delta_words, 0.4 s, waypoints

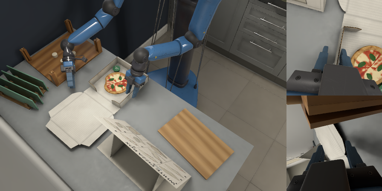R -402 1052 783, 12 48 -87, -14 88 46, 56. L -74 1036 717, -25 91 -32, -78 1 62, 32. Base. Camera 1109, -1 83 56, 100 1 0

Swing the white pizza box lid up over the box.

R right 1 near 1 L left 6 down 28 away 20 tipaway 0 close 32 B500500500
